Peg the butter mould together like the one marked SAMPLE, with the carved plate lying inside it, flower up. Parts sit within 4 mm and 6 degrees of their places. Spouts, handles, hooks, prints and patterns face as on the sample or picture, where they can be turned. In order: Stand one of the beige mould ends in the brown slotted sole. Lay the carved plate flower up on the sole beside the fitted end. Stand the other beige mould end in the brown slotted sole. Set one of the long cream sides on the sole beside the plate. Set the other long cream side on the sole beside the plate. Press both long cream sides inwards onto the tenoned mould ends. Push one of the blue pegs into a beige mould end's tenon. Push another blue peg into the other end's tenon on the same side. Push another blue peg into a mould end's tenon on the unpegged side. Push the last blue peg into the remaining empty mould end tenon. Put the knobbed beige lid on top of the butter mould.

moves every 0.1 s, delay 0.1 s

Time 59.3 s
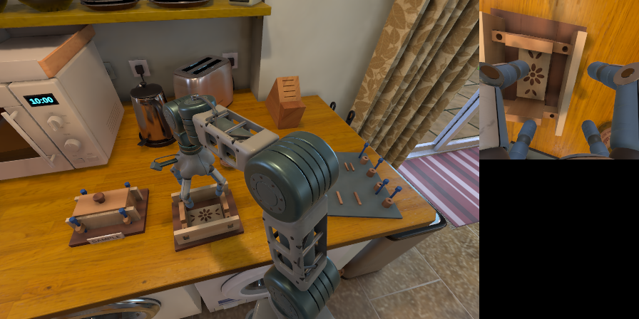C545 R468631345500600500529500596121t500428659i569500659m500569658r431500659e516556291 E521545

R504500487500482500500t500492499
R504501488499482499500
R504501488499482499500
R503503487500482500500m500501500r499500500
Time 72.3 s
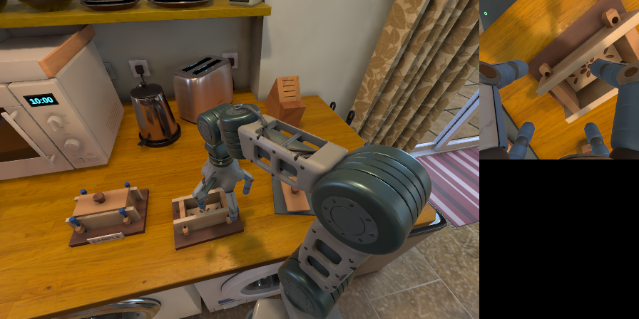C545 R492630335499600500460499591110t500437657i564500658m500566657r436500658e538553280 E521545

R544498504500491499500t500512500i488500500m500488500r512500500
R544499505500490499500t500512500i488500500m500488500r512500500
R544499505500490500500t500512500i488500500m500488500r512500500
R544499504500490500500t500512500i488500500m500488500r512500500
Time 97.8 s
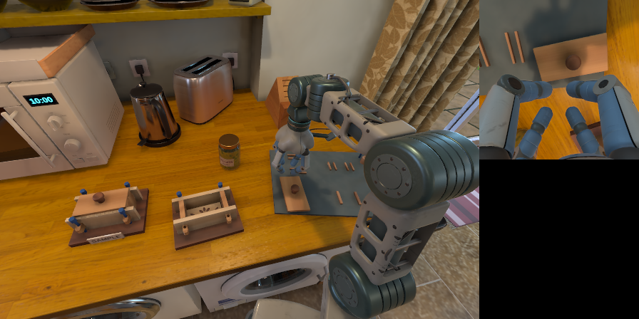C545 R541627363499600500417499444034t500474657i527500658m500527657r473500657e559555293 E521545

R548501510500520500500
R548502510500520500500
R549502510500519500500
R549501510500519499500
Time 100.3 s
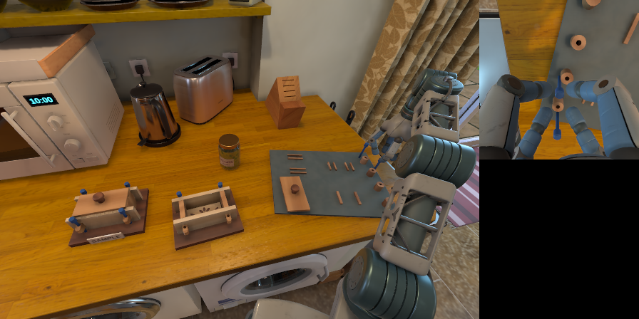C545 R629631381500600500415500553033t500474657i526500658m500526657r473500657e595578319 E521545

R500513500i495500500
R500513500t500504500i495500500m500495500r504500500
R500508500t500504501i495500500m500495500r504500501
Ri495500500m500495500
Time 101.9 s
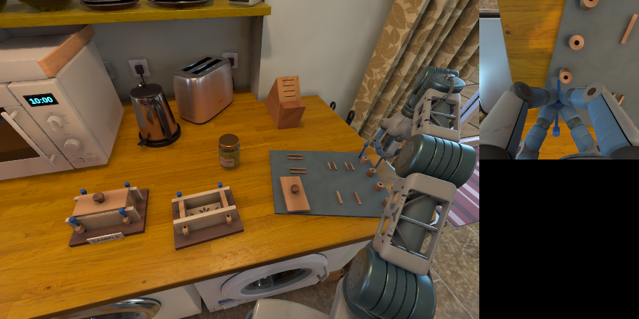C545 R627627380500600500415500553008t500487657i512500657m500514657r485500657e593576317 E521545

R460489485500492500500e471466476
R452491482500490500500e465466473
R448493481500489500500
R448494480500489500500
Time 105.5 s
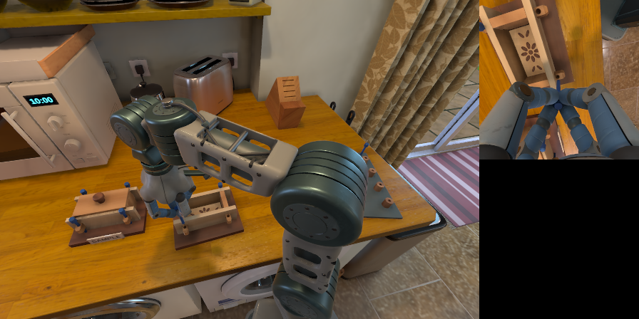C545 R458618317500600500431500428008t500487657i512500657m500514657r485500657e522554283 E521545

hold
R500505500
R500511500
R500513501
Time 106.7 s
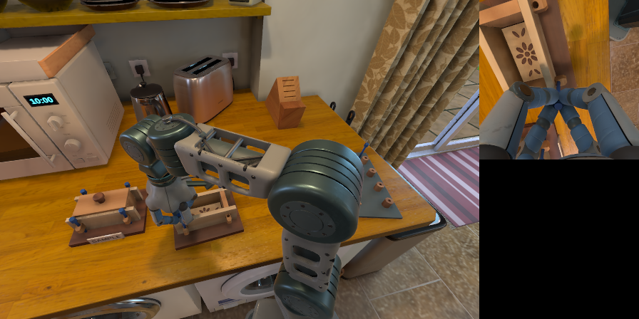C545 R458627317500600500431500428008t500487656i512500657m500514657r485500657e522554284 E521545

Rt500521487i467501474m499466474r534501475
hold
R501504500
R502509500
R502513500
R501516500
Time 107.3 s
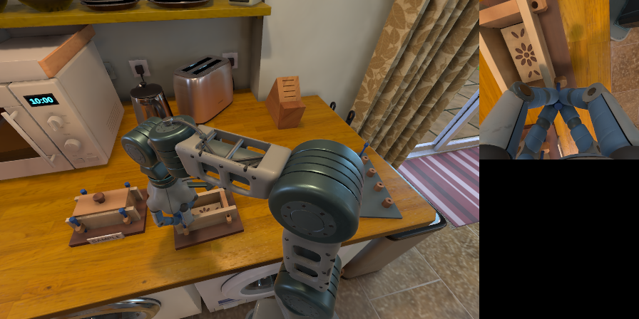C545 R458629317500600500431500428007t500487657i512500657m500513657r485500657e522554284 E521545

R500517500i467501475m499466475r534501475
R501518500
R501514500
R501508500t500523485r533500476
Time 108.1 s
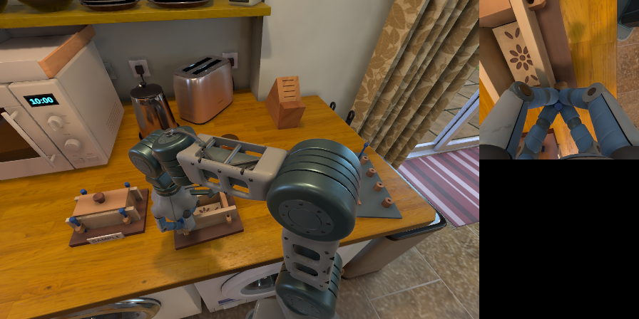C545 R459635318500600500431500428007t500487656i512500657m500513657r485500656e521555285 E521545

hold
R500501500t500512494i482500489m500482490r518500490
R500500500t500499500i501500500m500499500r501500500
Rt500498500i502500500m500502500r498500500
Rt500496500i504500500m500504500r496500500
Rt500490500i512500500m500510500r489500500
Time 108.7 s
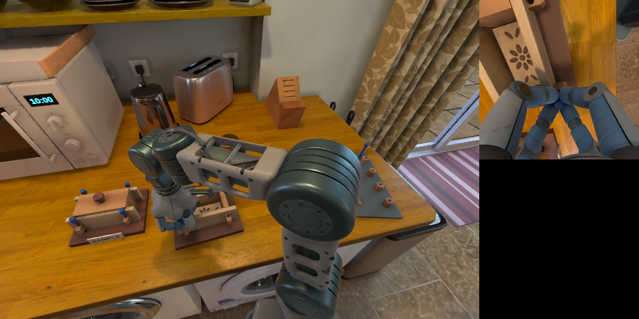C545 R459635317500600500431500428011t500485657i514500658m500515657r484500657e521555285 E521545

R500499500t500488500i513500499m500512499r487500500
R500493500t500488500i509500500m500509500r487500500
R501487501t500494501m500504500r491500501
R507483503500501500500t500500501r500500501
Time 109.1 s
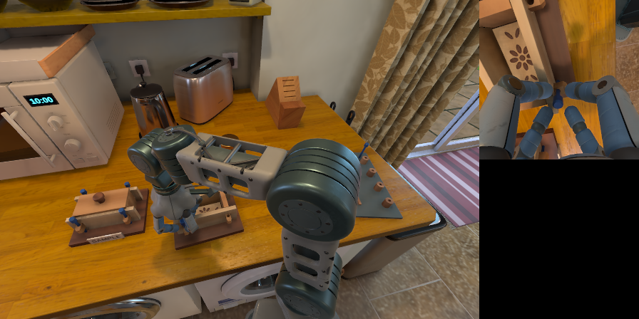C545 R459634317500600500431500428033t500473657i525500657m500526657r473500657e521554285 E521545

R514483507501502501500r503500501
R528487514501504501500r504500500
R540491520501506501500t500501500
R548494525501508501500
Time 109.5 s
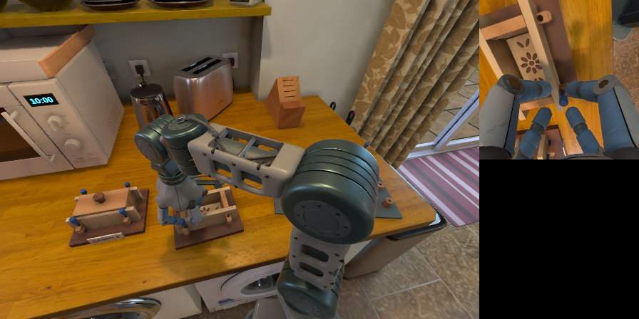C545 R467627322499600501428500431034t500473658i526500657m500527657r473500658e531553283 E521545

R551496526501508501500r501500500
R552498526501508500500
R552499526502509500500
R551500525502509500500
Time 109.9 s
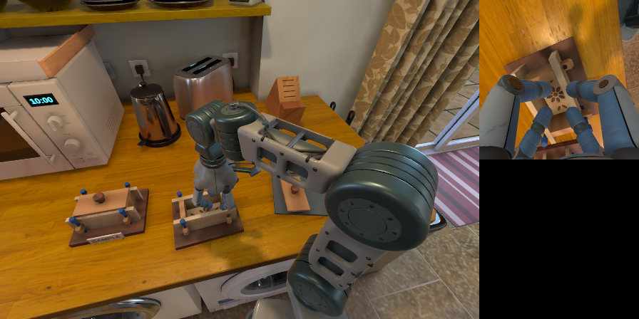C545 R485626331498600502421500438034t500473658i526500657m500527657r474500657e540553282 E521545

R551500525502509500500e519500492
R551500526503510500500e516500493
R551501526503510500500e515500496
R552501526503510500500e514500499
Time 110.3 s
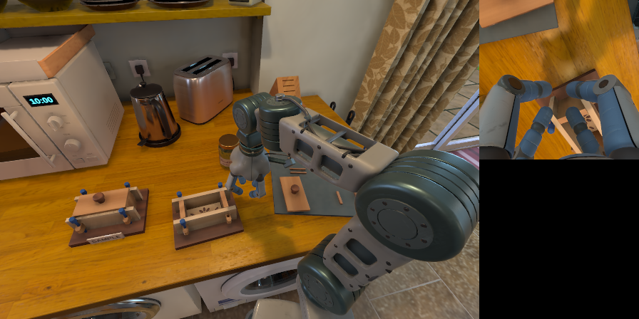C545 R507626342497600506414501450034t500473658i526500657m500527657r474500657e549553279 E521545

R552501526502510500500
R551501526502510500500
R551500526503510500500
R551501526503510499500
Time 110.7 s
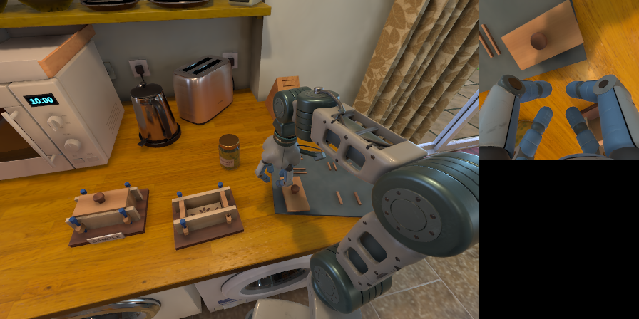C545 R529626353498600509407501463034t500473658i526500657m500527657r474500657e555553280 E521545

R551500526503510499500
R550501526503510499500
R551501526503510499500
R551501526503510499500
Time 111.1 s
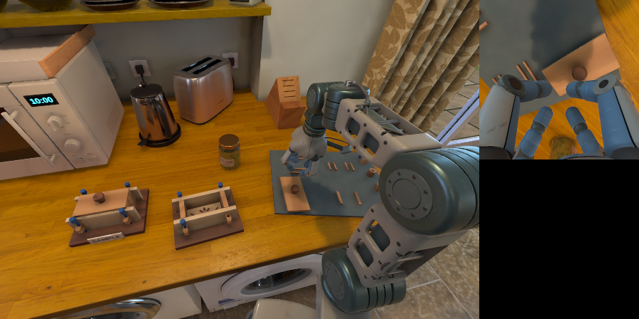C545 R550626364500599513403503477034t500473658i526500657m500527657r474500657e559553284 E521545

R551501526503510499500
R551501525503510499500
R551501525503510499500
R551501526503509499500
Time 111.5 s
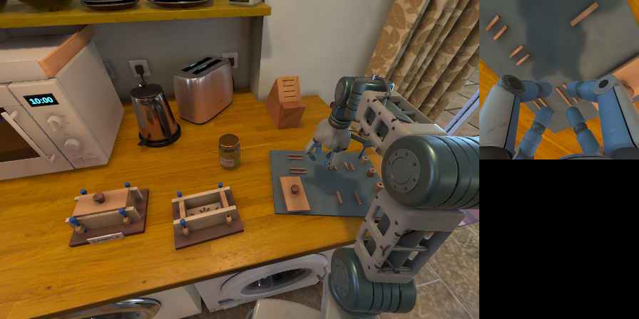C545 R575627376503599516400505493034t500473658i526500657m500527657r474500657e566556295 E521545

R551501527503509499500
R551501526503509500500
R550501526503509500500
R551501526503509499500
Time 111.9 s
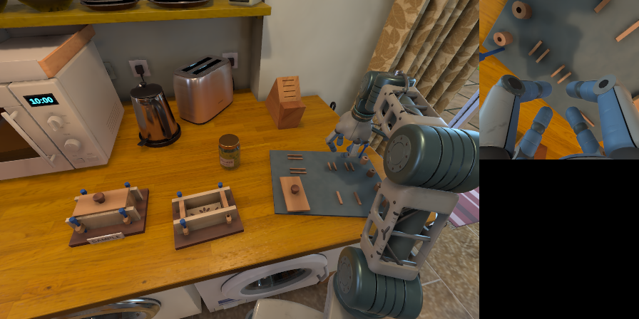C545 R594627386506598519400505504034t500473658i526500657m500527657r474500657e573560304 E521545

R550502526502508499500
R549503525502508499500
R545504524503507499500
R533504518502505499500
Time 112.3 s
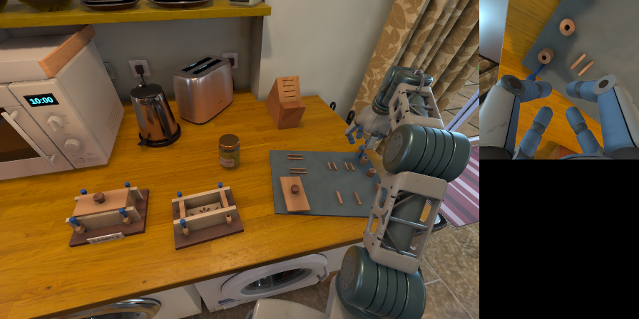C545 R615628397508598520402505517034t500473658i526500657m500527657r474500657e583570317 E521545

R521504511502503499500
R509502506
hold
hold
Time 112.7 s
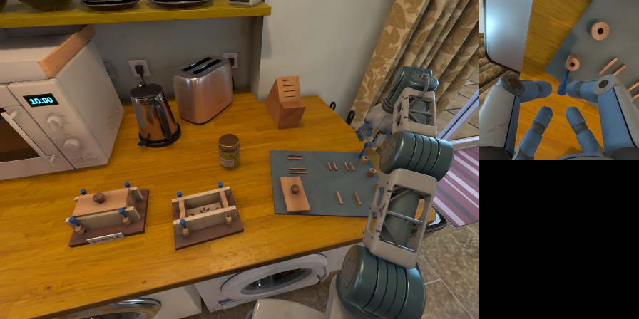C545 R625630402510597522403505522034t500473658i526500657m500527657r474500657e589579323 E521545

hold
hold
hold
R500506500t500505500i495500500m500496500r505500500
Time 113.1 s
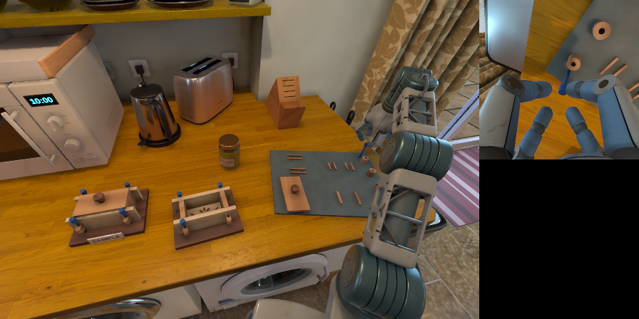C545 R625630402510597522403506522034t500473658i526500657m500527657r474500657e589579323 E521545

R500513500
R500517500t500506500m500496500r505500500
R500516500t500506500i495500500m500496500r505500500
R500510500t500506500i495500500m500496500r505500500
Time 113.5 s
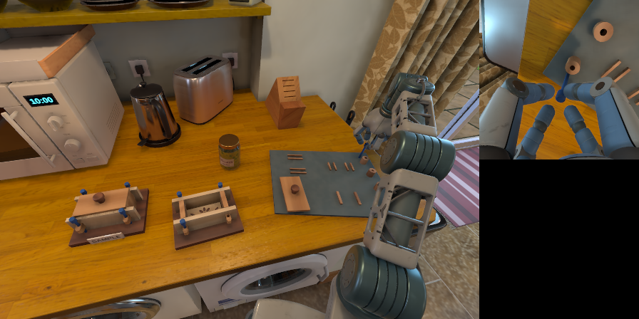C545 R625635402510597522403506522025t500479658i522500657m500523657r479500657e588578323 E521545

Rt500506500i495500500m500496500r505500500
R500500500t500506500i495500500m500496500r505500500
Rt500506500i495500500m500496500r505500500
Rt500506500i495500500m500496500r505500500
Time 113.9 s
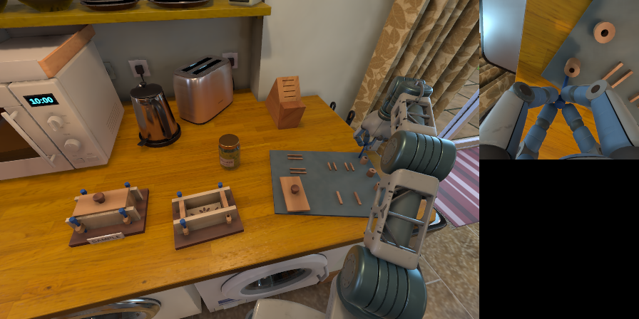C545 R625637402511597522403506522013t500486658i516500658m500518657r484500658e589578322 E521545

Rt500502499i498500499m500499500r502500499
Rt500510494i485500492m500486493r515500492
R500500500t500519488i473500482m500473483r528500482
R500494500t500524483i465500474m500465475r535500474
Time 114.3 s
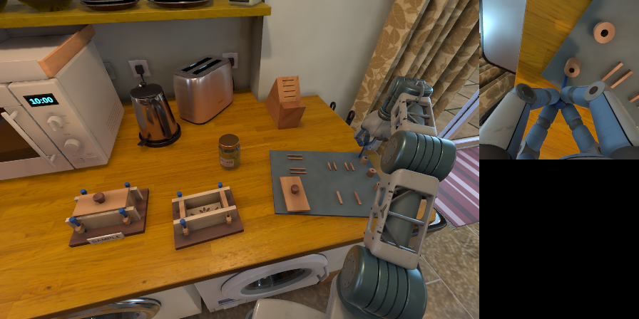C545 R625637402510597522403506522009t500488658i515500658m500517657r486500658e588578322 E521545

R500487500t500523484
R499480499
R496477497t500522486r533500476
R485479491499498500500
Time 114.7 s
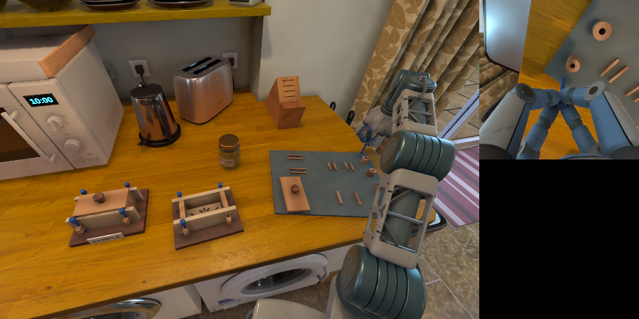C545 R625631402511597522403506522008t500490656i514500657m500516657r487500657e588578322 E521545

R472485485499495500500
R459489478499492500500
R453491473499491500500
R450492471498490499500
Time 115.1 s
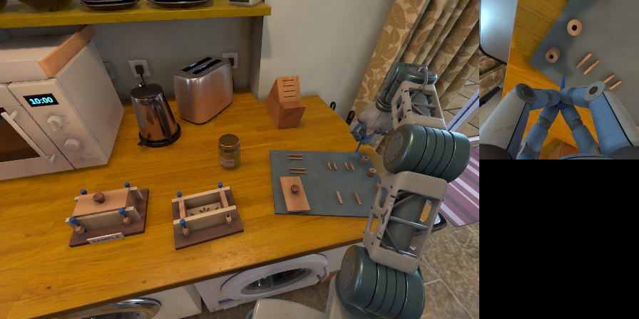C545 R612625395509597522401506514008t500490657i514500657m500516657r487500657e582568315 E521545

R450494471498489499500
R450495471498489500500
R450496471498489501500
R450496471498489500500
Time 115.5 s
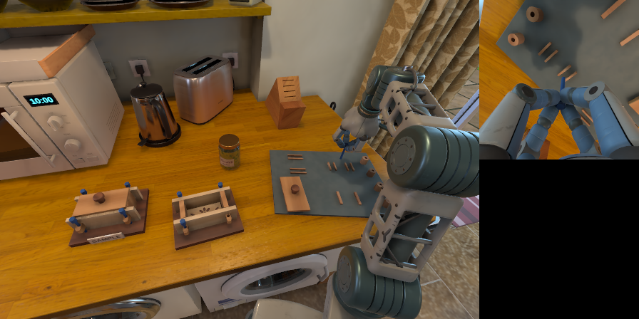C545 R588622381506597522400507496008t500490657i514500657m500516657r487500657e569556297 E521545

R449496472498489500500
R449495472497488500500t500521486i467501475m500465474r532501476
R450495471497488500500
R450496471498488500500
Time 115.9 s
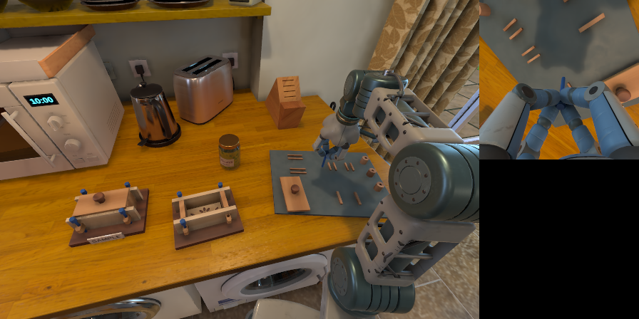C545 R570620371504598521402508481008t500490657i514500657m500516657r487500657e563554287 E521545

R450496472498488500500i467501475m500466475r532501476
R450496472498488501500
R450496472498488501500
R450495471498488500500
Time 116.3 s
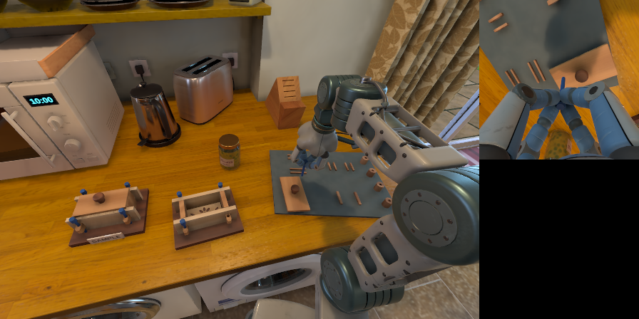C545 R549618359500598520407507465008t500490657i514500657m500516657r487500657e559553276 E521545

R450495472498488500500i467501475r532501476
R450496472498488501500i467501476r532501477
R450496472498488501500i467501476r532501477
R450496471498489501500i467501475r532501476
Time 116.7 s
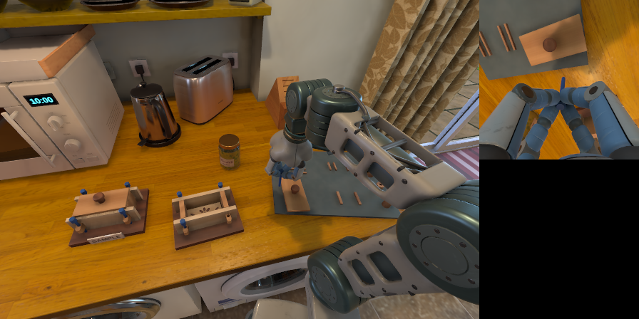C545 R527617347497598518414507449008t500490657i514500657m500516657r487500657e557554269 E521545

R449496472499489501500i467501475r532501476
R450497472498489501500i467501475r532501476
R451498472498489501500i467501475r532501476
R453500474498491501500i467502475r532502476
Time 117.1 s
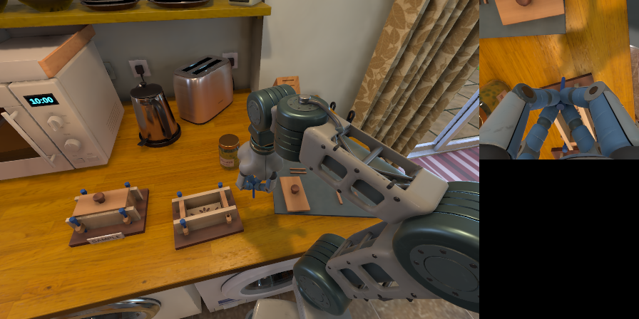C545 R506615335494599515424505436008t500490657i514500657m500516657r487500657e555555269 E521545

R458502476499492501500i467502475r532502476
R471505483499494501500i467502475m501465474r532502476
R485507491i467502475m501465474r532502476
R495506497i467502475m501465474r532502476
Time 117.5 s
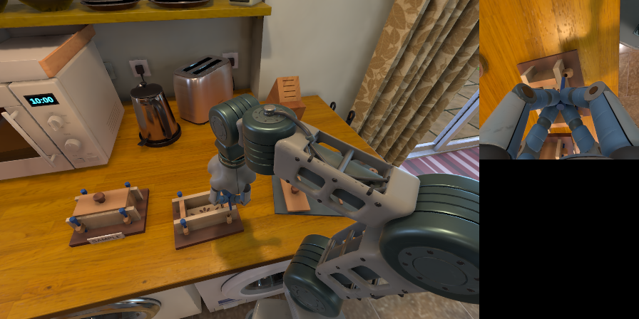C545 R491617326492599513430504428008t500490657i514500657m500516657r487500657e551555271 E521545

Ri467502475m501465474r532502476
R500500500i467502475m501465474r532502476
Rt500521487i467502475m501465474r532502476
Ri467502475m501465474r532502476
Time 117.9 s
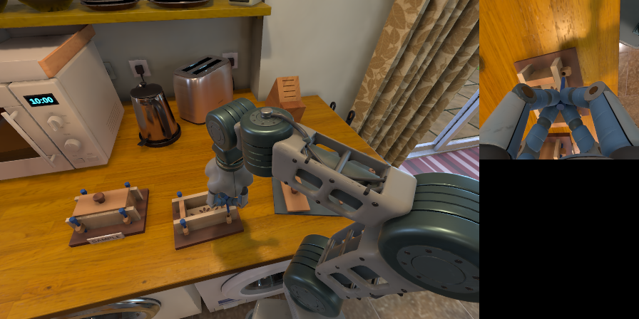C545 R490618326491599513431503428008t500490657i514500657m500516657r487500657e551555271 E521545

Ri467502476m501465474r532502477
R500500500i467502476m501465474r532502477
R499505501499499499500i467502476m501465474r532502477
R497510501i467502476m501465474r532502477
R497513502499500499500i467502476m501465474r532502477
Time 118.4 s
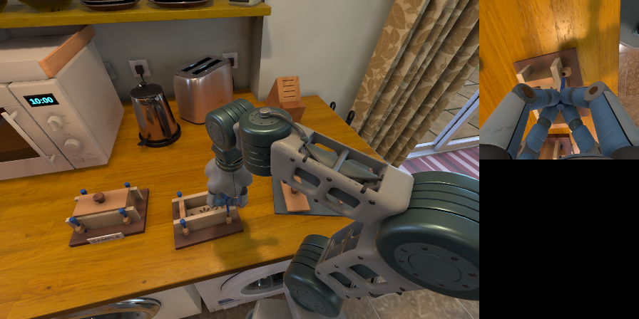C545 R490620326492599512431503428008t500490657i514500657m500516657r487500657e550554272 E521545

R499512502i467502476m501465474r532502477
R500511501i467502476m501465474r532502477
R500510501t500520487i467502475m501465473r532502476
R500511500i467502475m501465473r532502476
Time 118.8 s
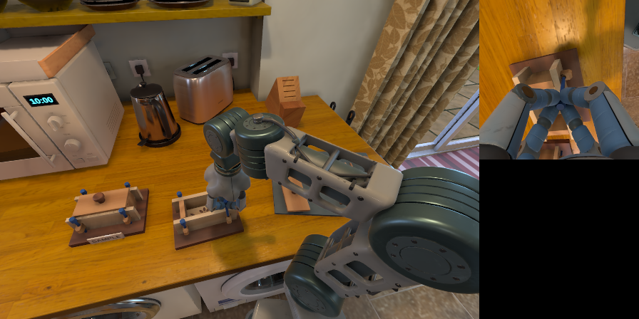C545 R489625327493599511431503428008t500489657i514500657m500516657r487500657e548554273 E521545

R500510501i467502475m501465473r532502476
R501507500i467502476m501465474r532502477
Ri467502476m501465474r532502477
R500501500i467502475m501465473r532502476
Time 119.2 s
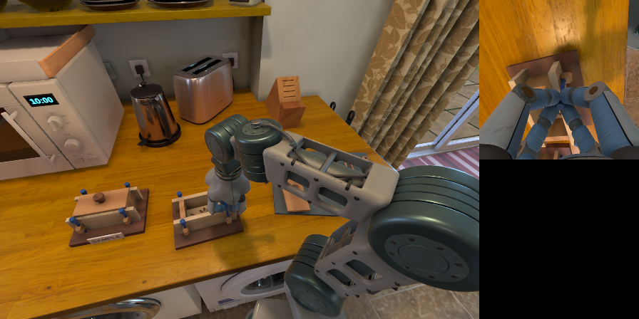C545 R489627327493599511431503428008t500489657i514500657m500516657r487500657e548554273 E521545

Ri467502475m501465473r532502476
Ri467502475m501465473r532503476
R501503501i467503475m501465473r532503476
R502509502i467503475m501465473r532503476
R503514502i467503475m501465473r532503476
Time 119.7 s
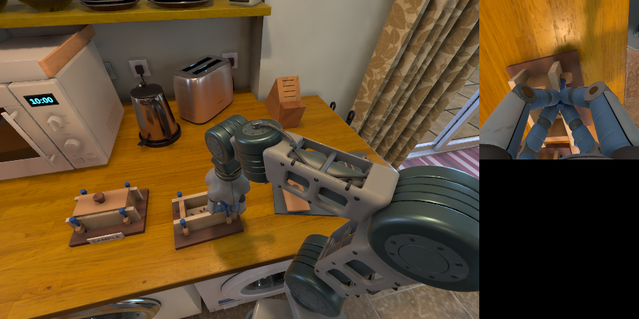C545 R489628327493599511431503428008t500489657i514500657m500516657r487500657e548554273 E521545

R502516501i467503475m501465473r532503476
R501516500i467503475m501465474r532503477
R500517500i467503475m501465474r532503477
R500514501i467503475m501465474r532503477
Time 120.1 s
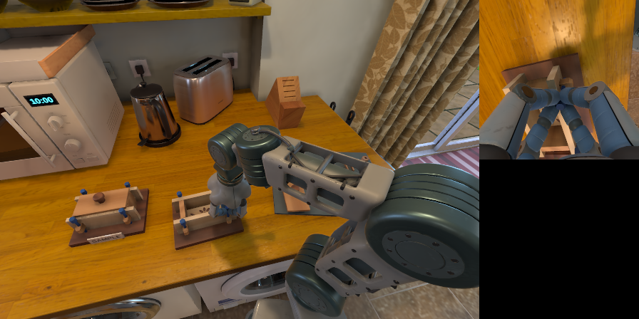C545 R490633327493599511431503428008t500489657i514500657m500516656r487500657e548554274 E521545

R500508500i467503476m501465474r532503477
R500506500t500522486m500467477r533500476
R500504500
R500503500
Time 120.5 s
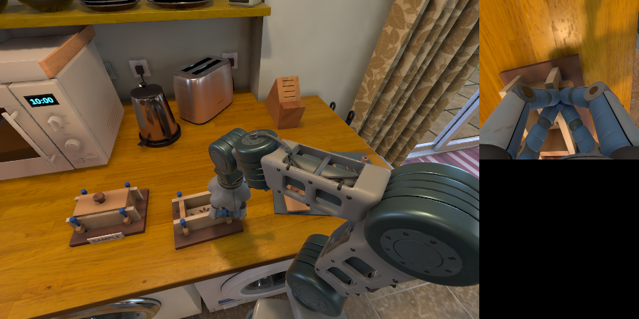C545 R490635328492599512431503428007t500490656i514500657m500516656r487500657e548554274 E521545

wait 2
R500501500t500512493i482500489m500482490r518500489
R500500500t500499500i500500501m500499500r499500500
Rt500498500i502500500m500502500r498500500
Rt500496500i504500500m500504500r496500500
Rt500488500i510500500m500511500r490500500
